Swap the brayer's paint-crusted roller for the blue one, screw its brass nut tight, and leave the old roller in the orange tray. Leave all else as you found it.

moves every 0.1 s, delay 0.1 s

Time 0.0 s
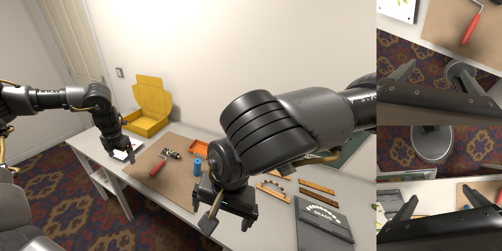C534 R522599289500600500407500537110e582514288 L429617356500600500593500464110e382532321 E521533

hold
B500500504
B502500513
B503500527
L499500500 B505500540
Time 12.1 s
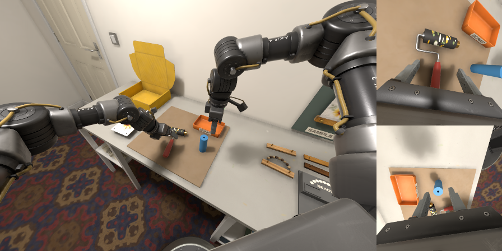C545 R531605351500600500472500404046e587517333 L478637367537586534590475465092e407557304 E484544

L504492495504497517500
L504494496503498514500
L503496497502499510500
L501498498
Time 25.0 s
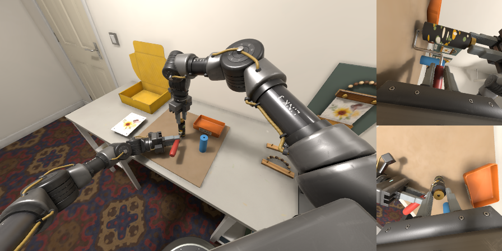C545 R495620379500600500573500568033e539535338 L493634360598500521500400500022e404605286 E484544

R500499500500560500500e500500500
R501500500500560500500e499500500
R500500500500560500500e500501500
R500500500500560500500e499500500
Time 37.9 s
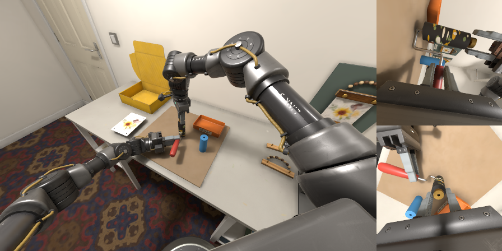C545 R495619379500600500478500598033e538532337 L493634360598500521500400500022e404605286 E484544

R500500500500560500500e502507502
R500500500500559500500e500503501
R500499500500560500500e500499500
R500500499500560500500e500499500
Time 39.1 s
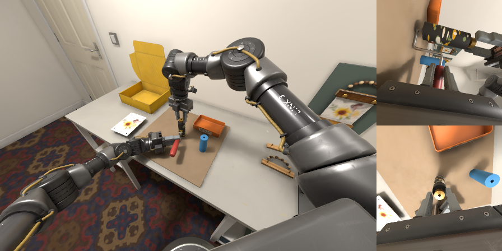C545 R495619379500600500576500435033e539535338 L493634360598500521500400500022e404605286 E484544

R500500499500560500500e500500500
R500500499500560500500e500501500
R501500500500560500500e500500500
R501500500500560500500e500500500
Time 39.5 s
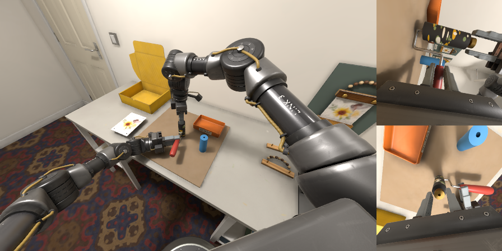C545 R495619379500600500503500400033e539535338 L493634360598500521500400500022e404605286 E484544

R500500500500560500500e500501500
R500499499500560500500e500501500
R500499500500558500500e500498499
R500500500500550501500
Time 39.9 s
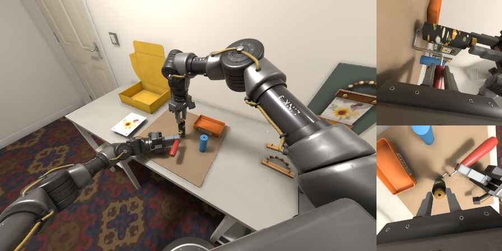C545 R495619379500600500427500431033e539535338 L493634360598500521500400500022e404605286 E484544

R500500500500540501500e501501501
R501500499499524500500
hold
R500500500500501500500
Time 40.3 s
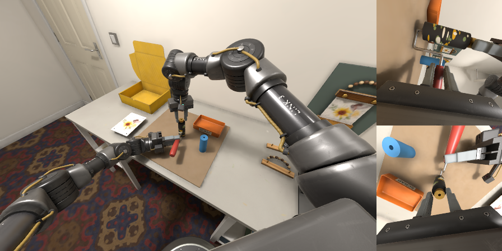C545 R495619379500600500404500472033e539535338 L493634360598500521500400500022e403605286 E484544

R499500500500499500476
hold
R500500499500500500500
hold
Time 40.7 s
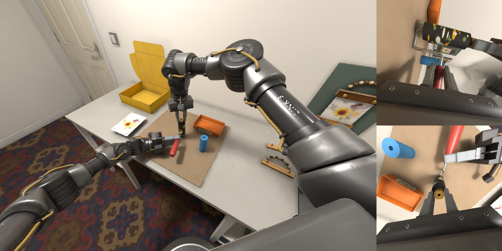C545 R495619379500600500404500472024e539535338 L493634360598500521500400500022e404605286 E484544

hold
hold
R500500500500480500500
R500500500500460500500
R500500500500447500500
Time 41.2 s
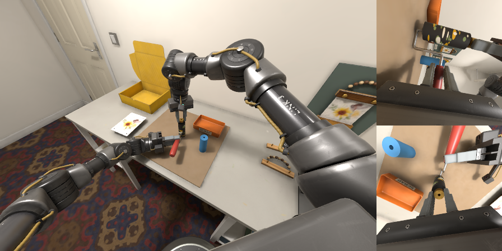C545 R495619379500600500407500464024e539535338 L493634360598500521500400500022e404605286 E484544

R500499500501443500500e498485496
R500499500501440500500e499489497
R501499500500440500500e500496499
R501499500500441500500e500500500
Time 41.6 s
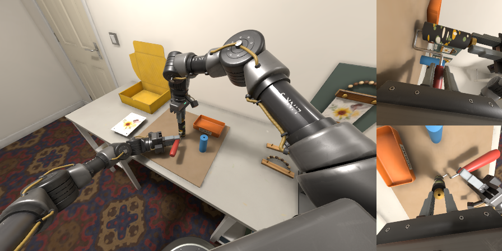C545 R495619379500600500459500409024e538531337 L493634360598500521500400500022e404605286 E484544

R501499500500441500500
R500499500500440500500e500499499
R500499500501439500500e500501501
R500500500500440500500e500503501
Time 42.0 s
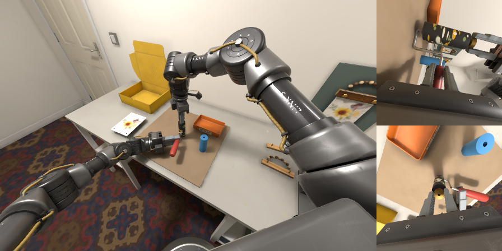C545 R495619379500600500540500408024e538530337 L493634360598500521500400500022e404605286 E484544

R501499501500440500500
R501499500501441500500e499499500
R501499500501440500500e500499500
R500499501501440500500e500500500
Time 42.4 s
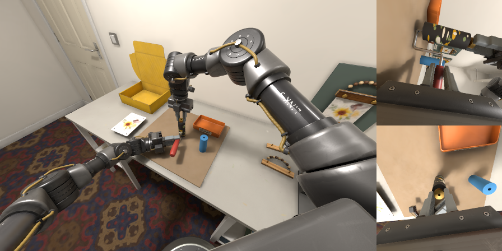C545 R495619379500600500595500468024e538530337 L493634360598500521500400500022e404605286 E484544

R500499501501440500500e499500500
R500499500501440500500e499500500
R500499500501440500500e499499500
R500499500500440500500e499498499
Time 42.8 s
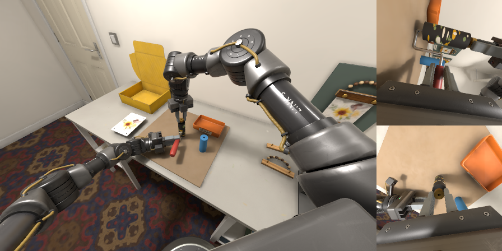C545 R495619379500600500587500548024e538530337 L493634360598500521500400500022e404605286 E484544

R500499501500440500500e499501500
R500499501501440500500e500500500
R500499500501441500500e500500500
R500499500501440500500e500500500
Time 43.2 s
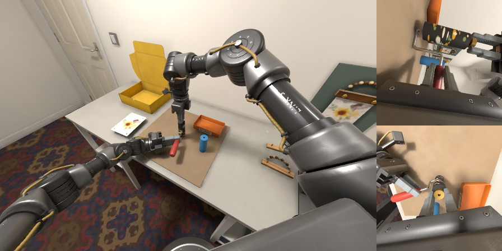C545 R495619379500600499523501597024e538530337 L493634360598500521500400500022e404606286 E484544

R500499500501442500500
R500499500500450500500
R500499500500461500510
R500499500501478500509
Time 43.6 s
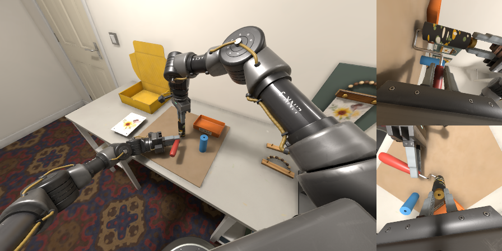C545 R495619379500600500447500585024e538529336 L493634360598500521500400500022e404605286 E484544

hold
R500500499500499500500
hold
hold
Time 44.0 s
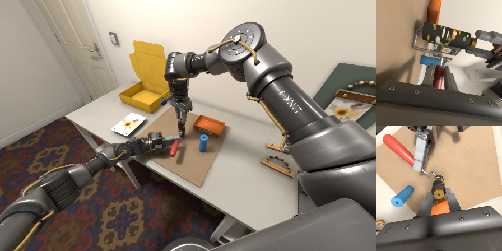C545 R495619379500600500431500573033e537527336 L493634360598500521500400500022e404605286 E484544

hold
R500500500500519500500
R500500500500538500500
R501500500500551500500
R501500500500557500500
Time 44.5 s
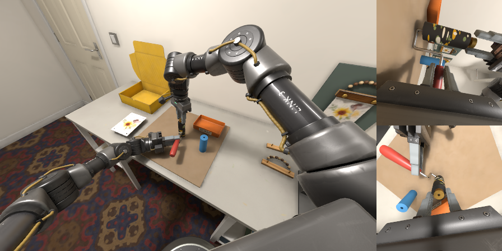C545 R495619379500600500451500587033e538529336 L493634360598500521500400500022e404605286 E484544

R501500500500559500500
R500500499500559500500
R500500500500560500500e500507502
R500500500500560500500e499504501
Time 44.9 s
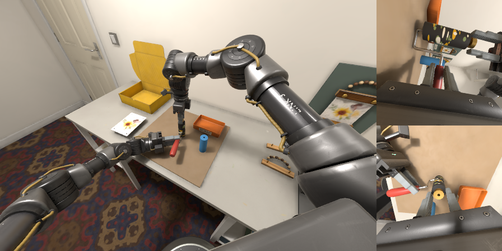C545 R495619379500600500529500596033e539534338 L493634360598500521500400500022e404605286 E484544

R500500500500561500500e499500500
R500500499500560500500e499500500
R500500500500559500500e499500500
R500500500500559500500e499500500
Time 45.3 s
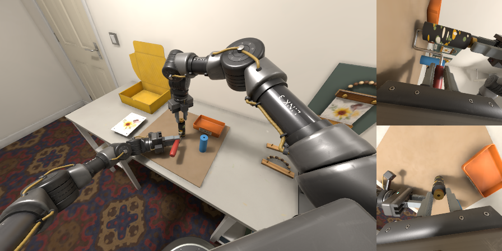C545 R495619379500600500591500542033e539535338 L493634360598500521500400500022e404605286 E484544

R500500500500561500500e499500500
R500499499500560500500e500500500
R500499499500560500500e500501500
R501500500500560500500e500500500
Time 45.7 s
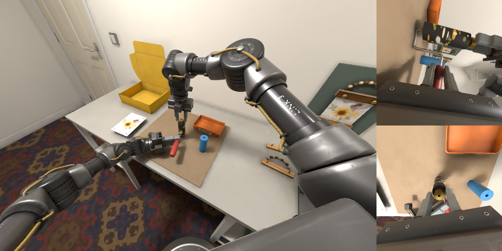C545 R495619379500600500592500461033e539535338 L493634360598500521500400500022e404605286 E484544

R500500500500560500500e499500500
R500500500500560500500e500500500
R500500499500559500500e500500500
R500500499500559500500e501501500
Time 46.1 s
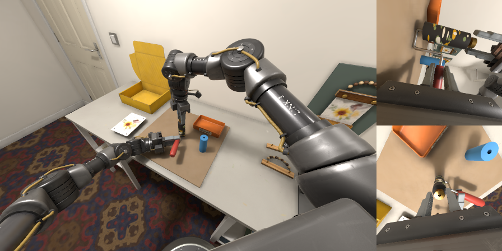C545 R495619379500600500533500406033e539535338 L493634360598500521500400500022e404605286 E484544

R500500500500560500500e500498499
R500500500500560500500e500498499
R500499500500561500500e500501500
R500500499499558501500e501502501
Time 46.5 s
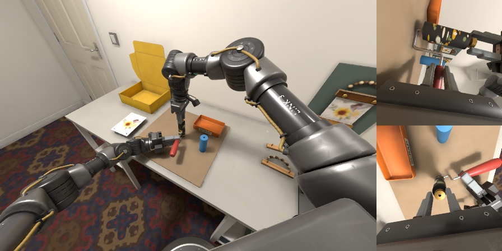C545 R495619379500600501453501412033e539534338 L493634360598500521500400500022e404605286 E484544

R501500500499549501500e501501501
R500500500500537500500e500497499
R500500500500520500500
R500500499500508500500
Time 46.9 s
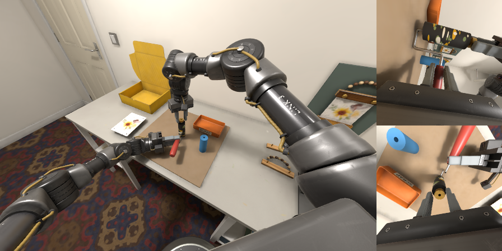C545 R495619379500600500407500462033e539535338 L493634360598500521500400500022e404605286 E484544

R500499500
R500500500500500500476
hold
hold
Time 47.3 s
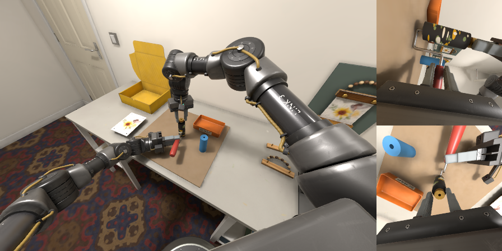C545 R495619379500600500405500469033e539534338 L493634360598500521500400500022e403605286 E484544

hold
hold
hold
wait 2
R500499500500480500500
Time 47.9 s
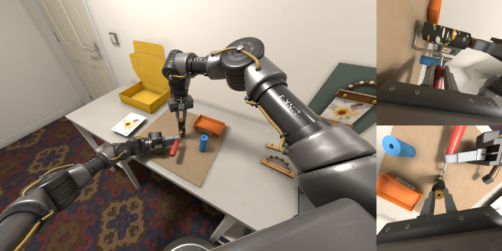C545 R495619379500600500405500469022e539535338 L493634360598500521500400500022e404605286 E484544

R500499500500460500500
R500499499501446500500
R500499499501443500500
R501499500500441500500
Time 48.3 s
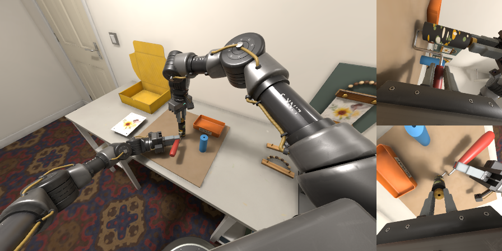C545 R495619379499600500436500423022e539532337 L493634360598500521500400500022e404605286 E484544

R501499500500441500500e498496499
R500499500501441500500e500499500
R500499500501441500500e500502501
R501498500500440500500e499501500
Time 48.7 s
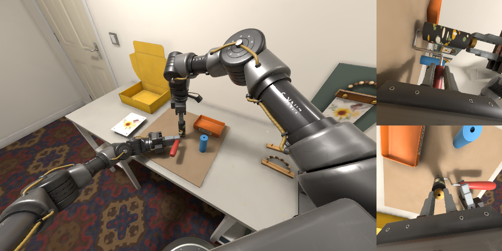C545 R495619379499600500513500401022e538530337 L493634360598500521500400500022e404605286 E484544

R501498500500440500500e499500500
R501498500501440500500e499499500
R500498500501440500500e499500500
R500498500501440500500
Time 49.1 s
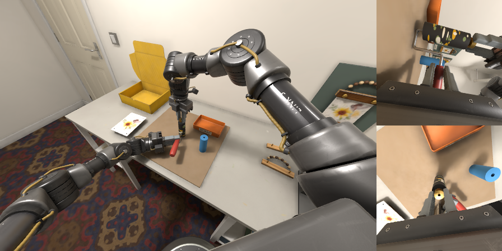C545 R495619379500600500582500443022e538530337 L493634360598500521500400500022e404605286 E484544

R500498501501440500500e499497499
R500498500501440500500e499499500
R500498500500440500500e500501500
R500498501500440500500e500501500
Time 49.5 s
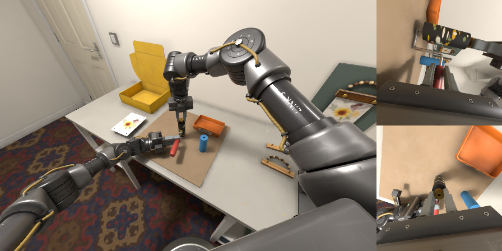C545 R495619379500600500597500522022e538530337 L493634360598500521500400500022e404605286 E484544

R500498501501440500500e500499500
R500498500501441500500e500499500
R500498500500441500500e501499499
R500498500500440500500e500498499
